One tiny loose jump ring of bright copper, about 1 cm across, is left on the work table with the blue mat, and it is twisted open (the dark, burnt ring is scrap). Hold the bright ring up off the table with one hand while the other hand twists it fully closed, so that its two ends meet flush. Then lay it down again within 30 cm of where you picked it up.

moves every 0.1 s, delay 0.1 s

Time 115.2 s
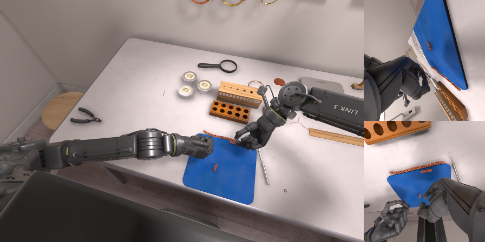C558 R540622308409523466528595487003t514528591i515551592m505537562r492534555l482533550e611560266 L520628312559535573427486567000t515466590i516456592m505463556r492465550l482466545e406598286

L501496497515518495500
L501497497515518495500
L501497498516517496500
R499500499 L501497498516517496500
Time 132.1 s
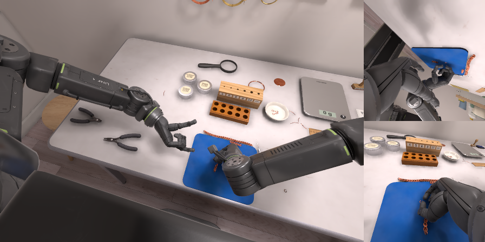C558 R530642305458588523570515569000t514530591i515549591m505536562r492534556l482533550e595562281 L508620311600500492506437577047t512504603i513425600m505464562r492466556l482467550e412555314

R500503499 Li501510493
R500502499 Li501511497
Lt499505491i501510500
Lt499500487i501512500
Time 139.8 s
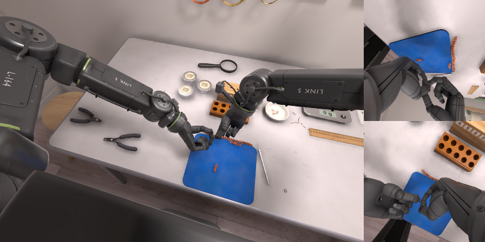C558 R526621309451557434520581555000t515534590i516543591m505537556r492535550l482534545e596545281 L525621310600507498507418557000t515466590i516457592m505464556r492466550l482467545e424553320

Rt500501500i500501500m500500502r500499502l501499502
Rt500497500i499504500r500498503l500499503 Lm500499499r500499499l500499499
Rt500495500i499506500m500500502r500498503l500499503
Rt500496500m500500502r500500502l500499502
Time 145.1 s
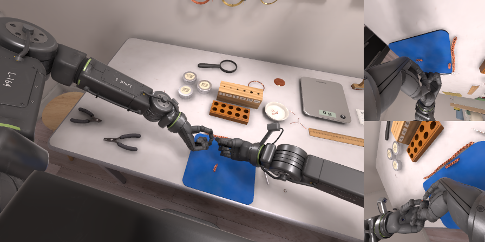C558 R524621309404499528512588546001t514529591i515550592m506537562r492534555l483533550e618579241 L524622310600507498507418557000t515466590i516457592m505463556r492466550l482466546e424553320

hold
Rt500503500i500497500
Rt500505500i500495500
hold
Rt500504500i500495500
Rt500502500i500498500
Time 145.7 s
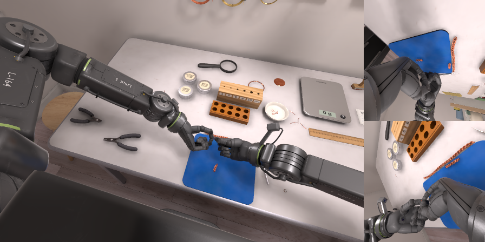C558 R524621309404499528512588546000t514534591i516546592m506537562r492534555l483533550e618579241 L525622310600507498507418557000t515466590i516457592m505463556r492466550l482466546e424553320

Rt501502498i501497498
Rt501503497i501496497m500500497r500500497l500500498
hold
Rt500504498
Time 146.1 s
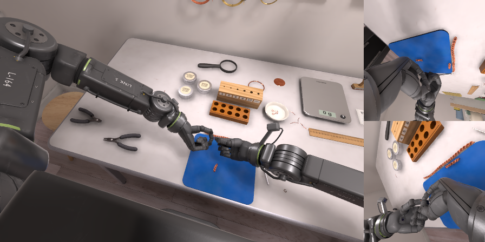C558 R524621309404499528512588546000t515535590i516544591m506537561r492534554l482533549e618579241 L524622310600507498507418557000t515466590i516457592m505463556r492466550l482466546e424553320

Ri500496498m500500497r500500498l500500498
Rr500500498
Rm500500497r500500498l500500498
Rt501504498m500500497r500500498l500500498
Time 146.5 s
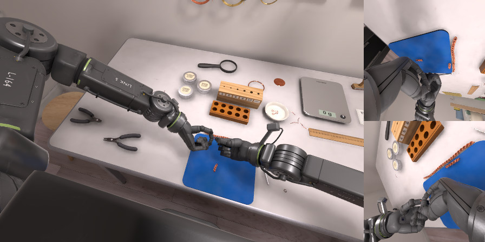C558 R524621309404499528512588546000t514534590i516543591m506537557r492534551l482533547e618579241 L524622310600507498507418557000t515466590i516457592m505463556r492466550l482466546e424553320

hold
Rm500500498r499501498l500501498
Rt500502499i500498499m499500500r499501499l500501499
Rm500500501l500501500
Rt500501500i500500499m500500502r500500501l500500501
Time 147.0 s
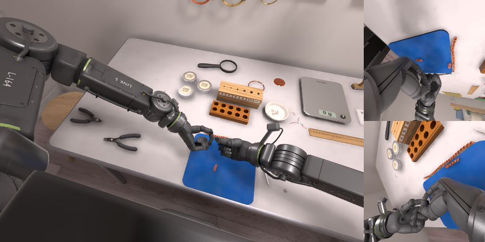C558 R524621309404499528512588546000t514534590i516543591m505537555r491534549l482534544e618579241 L524622310600507498507418557000t515466590i516457592m505463556r492466550l482466546e424553320

Rt501498500i500503500m500499503
Rt500496500i499505500m500498504r500499505l500499504
Rm500499504
Rm500499503
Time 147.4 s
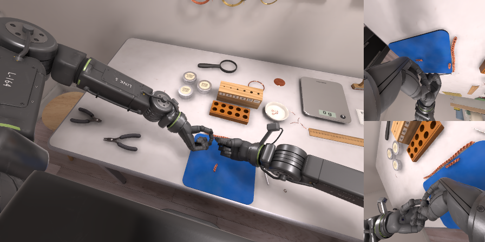C558 R524621309404499528512588546000t515532590i516547591m505536558r492534552l482533547e618579241 L524622310600507498507418557000t515466590i516457592m505463556r492466550l482466546e424553320

Rm500500502r500500502l501500502
Rm500500502
Rm500501501r500500502
Rm500501501r500500501
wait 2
R499499499496500497500
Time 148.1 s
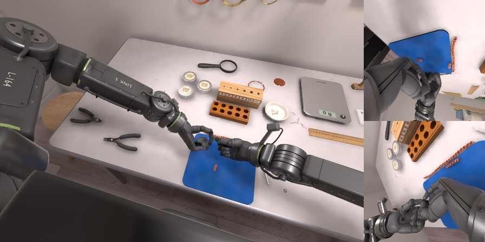C558 R524621309404499528512588546000t514530590i515549591m506536562r492533555l482533550e618579241 L525622310600507498507418557000t515466590i516457592m505463556r492466550l482466546e424553320

R499498500492501494500
R498497501489501491500
R498498501489501491500
R498498500492501493500
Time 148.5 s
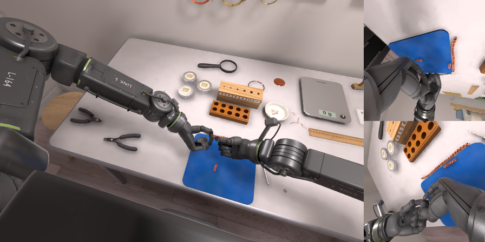C558 R524621310405510528520591536000t514530590i515549591m506536562r492533555l482533550e618576245 L524622310600507498507418557000t515466590i516457592m505463556r492466550l482466546e424553320

hold
Lt499497499
hold
hold
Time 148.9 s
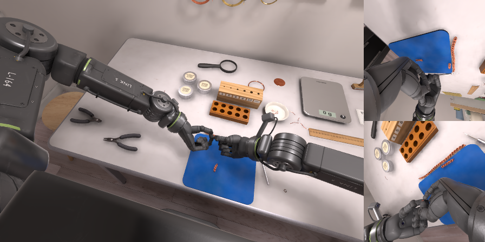C558 R524621310405514528523592533000t514530590i515549591m506536562r492533555l482533550e618576246 L525622310600507498507418557000t514466590i516457592m505463556r492466550l482466546e424553320

R500500500
Rt500502500i500498500
Rt500504500i500495500
R500499499
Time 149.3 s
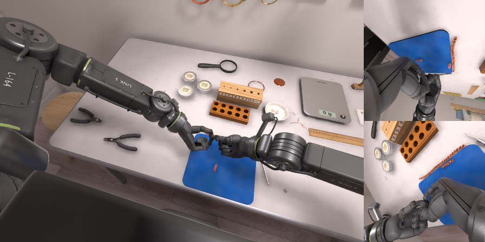C558 R524621310405514528523592533000t514532590i515547592m506536562r492533555l482533550e618576246 L525622310600507498507418557000t514466590i516457592m505463556r492466550l482466546e424553320

Rt500504501i500495500
Rt500503501i500497500
Rt500499500i500499500
Rt501501498i501498498m500500499r500501498l500500499
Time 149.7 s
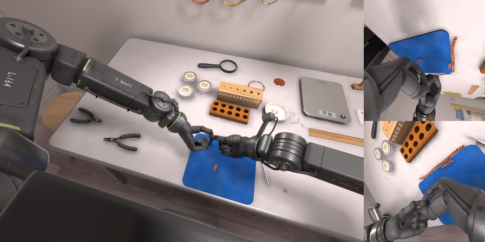C558 R524621310405514528523592533000t514534591i516544592m506536562r492533555l482533550e618575246 L524622310600507498507418557000t514466590i516457592m505463556r492466550l482466546e424553320

Rm500500498r500500497l500500498
Rt501503498i501496498m500500497
Rt500503499i500497499r500500498l500500498
Rm500500498r500501498
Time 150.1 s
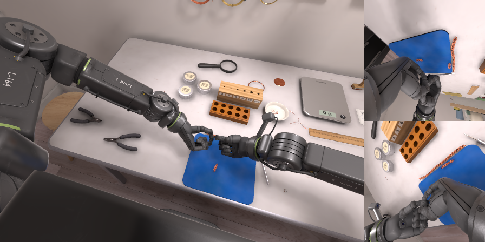C558 R524621310405514528523592533000t515534590i516543592m506536559r492534553l482533548e618575246 L524622310600507498507418557000t514466590i516457592m505463556r492466550l482466546e424553320

Rm500500498
Rl500501499
hold
Lt502497498
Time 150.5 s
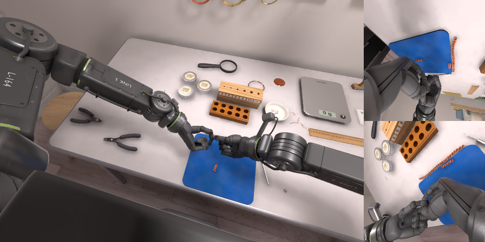C558 R524621310405514528523592533000t514534590i516544592m506536557r492535551l482534546e618575246 L524622310600507498507418557000t514466590i516457592m505463556r492466550l482466546e424553320

R499500500498503502500i501496498r500500499 Li501503498
R498501500496506504500m500501499l501500499
R498501499495508505500 Li500503498r499499499
R497501499495508506500t501504498r500501499 Lm500500499l501500499
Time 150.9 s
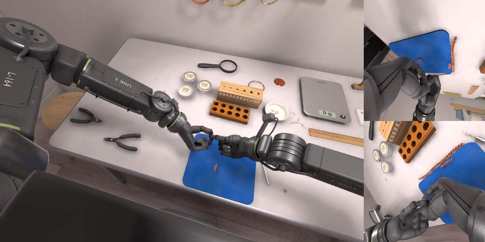C558 R524621310406512533521594528000t514534590i516543592m506537557r492534550l482534546e617577245 L524622310600507498507418557000t515466590i517457592m505463557r492465550l482466546e424553320

R497501499496507505500t501505498i500496497m500500499r500501499l500500499 Lt500496497i500504498
R498501500497506504500i501495497m500500498r500501498 Lt501495497m500500498r500500499l500499499
R498501500498504502500t501506497i501494496l500501498 Li501505498m500500498r500499498l500499499
Rt501507496m500500498r500501498 Lt500494497i501506497m500500498l500499499
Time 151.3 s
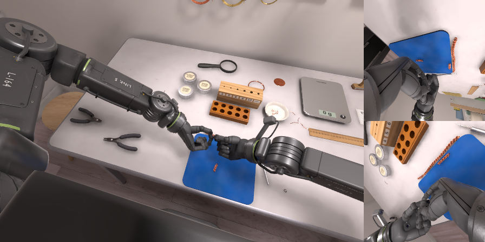C558 R523621311409508540519596522000t515533590i516543592m506537555r492536549l482534544e617580244 L524622310600507498507418557000t515466590i516456591m506463555r491465549l482466544e424553320

Rt501508496i501493496m500500498 Lt500493496l500499499
R499500499 Lt500492496i501507496m500500499l500500499
Lr500500499
R499500499499500500500
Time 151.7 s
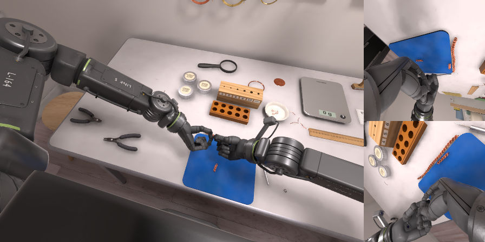C558 R523621311409508540518596522000t515533590i516543592m506537553r492536548l482535543e617580244 L524622310600507498507418557000t515466590i516456592m506463553r491464548l481465543e424553320

R498500499493501501500e500493509
R498500499486502502500
R498501499481503502500
R498501500479503502500
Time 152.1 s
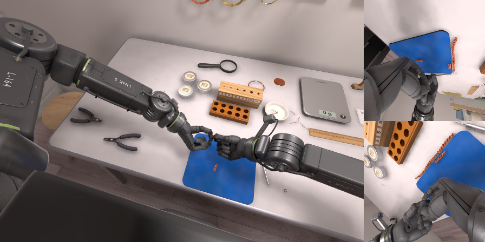C558 R523621311409512541517598509000t515533591i516543592m506537553r492536548l482535543e617577247 L524622310600507498507418557000t515466590i516456592m506463553r491464547l481465543e424553320

R498501500478503502500
R498501499478503502500
R498501499478503502500
R497501498478503502500
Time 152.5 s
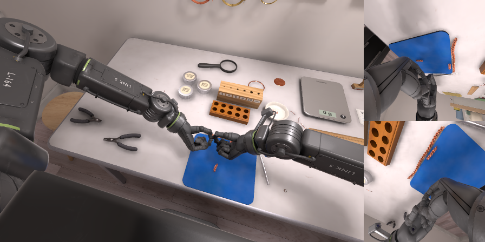C558 R523622311411520540514597483000t515533591i516542592m506537553r492536548l482535543e616574252 L524622310600507498507418557000t516465590i516456592m506463553r491464547l481465543e424553320

R497502498478503503500
R497502498479503503500
R497501498485502502500
R498501499
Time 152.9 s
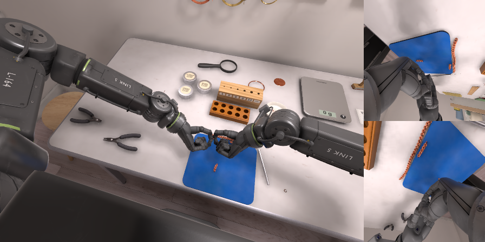C558 R523622310411527538510591459000t514532591i516542591m506537553r492536548l482535543e614573255 L524622310600507498507418557000t516465590i516455592m506463553r491464547l481465543e423553320

hold
hold
hold
R498500499507498498500
R499500499513495496500e502496499
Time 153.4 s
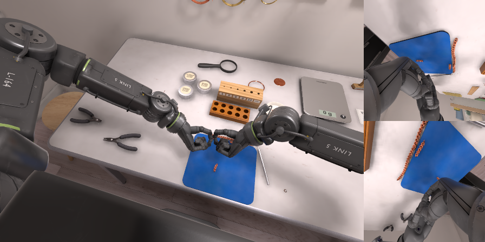C558 R523622310411528538510590458000t514532591i516542591m506537553r492536548l482535543e614573256 L524622310600507498507418557000t516465590i516455592m506463553r491464547l481465543e423553320

R500499499518494494500 Lt499495496i502509495
R500498499519493494500
R500498499520493494500
R501498499520493494500
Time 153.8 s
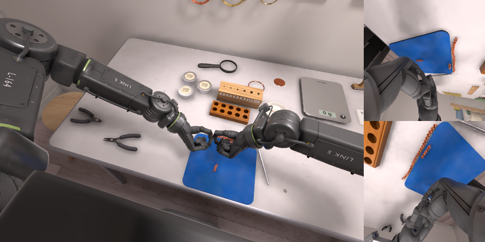C557 R524620309411526537518596477000t514532591i516542592m506537553r492536548l482535543e616570253 L525620308600507498507418557000t515465590i516456592m506463553r491464547l481465543e424551318

R501498499521493493500
R501498499519493494500
R500498499514495496500
R500498499507498498500i501495496m500501500r500500499l500500499 Lt499495497i501506497m500499499
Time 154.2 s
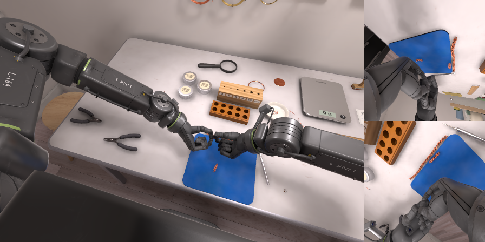C557 R524619309409524535526596502000t515533591i516542592m506537553r492536548l482535543e617571250 L525620308600507498507418557000t515466590i516456591m506463553r491464547l481465543e424551319

Rt501506497i501497498 Lt499497499i501504499m500499500
Rt500505497i500498498m500500501r499500500l500500501 Lm500500501r500500501l501500501
Rr500499501 Lt499497498m500501502
Rm500499502r500499502 Lm500501502r500501502
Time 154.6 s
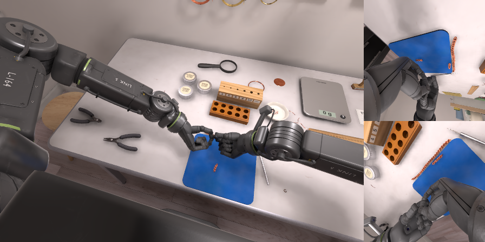C557 R524619309409524535527596506000t514534591i516543592m506538553r491536547l482535543e617571250 L525620308600507498507418557000t515466590i516457592m506462553r491464547l482465543e424551319

Ri501497498l501499501
Rt501503499i501497499
Rt500501500i500499500m500500499r500500499l500500499
Rt500499500i500501500l500501499 Lt500496498i500504497
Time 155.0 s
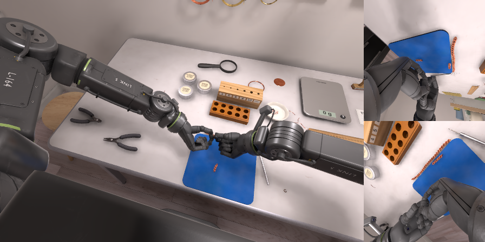C557 R524619309409524535527596506000t514534590i516543592m506537555r492535549l482534544e617571250 L525620308600507498507418557000t514466590i517457592m506463555r491465549l482465544e424551319

Rt500499500
Rt500498500i499503500 L500499499r500499499
Rt500497500i499503500 Lm500500499
Rt500496500i499504500
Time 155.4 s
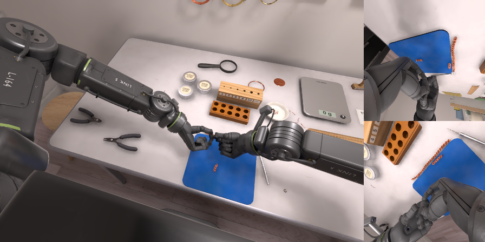C557 R524619309409524535527596506000t514532591i516545592m506537554r492535548l482535543e617571250 L525620308600507498507418557000t514466590i516457592m506463555r491465549l482465544e424551319

Ri499504500m500500501r500500501l500500501 Li501503498
Rt500499500m500500502 Lm500500501
Lr500501501
Rm500500503r500499502l500498502
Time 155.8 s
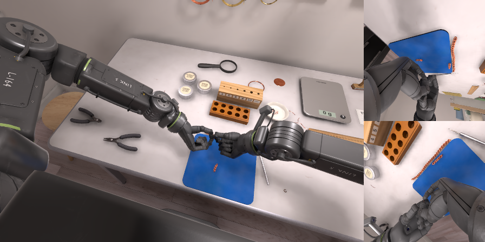C557 R524619309409524535527596506002t514529591i515549592m506537555r492535549l482535544e617571250 L525620308600507498507418557000t514466590i516457592m506463555r492464548l482465544e424551319

Rt501500500m500500505r500498503l500499502
Rr500498503l501498504
Rm499500504r500500504
Rl501499503
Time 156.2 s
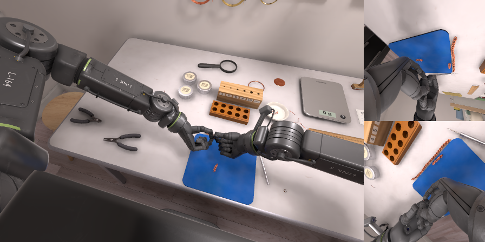C557 R524619309409524535527596506002t514529591i515550592m506537560r492533552l482533547e617571250 L525620308600507498507418557000t514466590i516457592m506463555r492465549l482465544e424551319

Rr500501503
Rm500500502r500500502
Rl500500501
R500500499
R504499498
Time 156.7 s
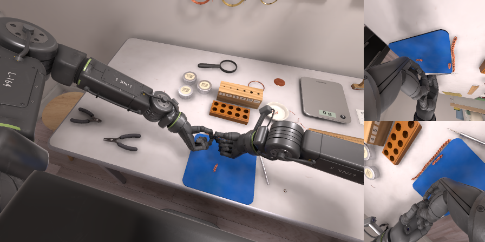C557 R524619309409524535527596506002t515529591i515550592m505536562r492534555l482533550e617571250 L525620308600507498507418557000t514466590i516457592m506463555r492465549l482465544e424551319

R507498496 L500500499499500501500
R506499496497504498500 L500501499496498502500
R503501496493509496500 L500503498493496503500
R499503496491512494500 L499504498490495504500
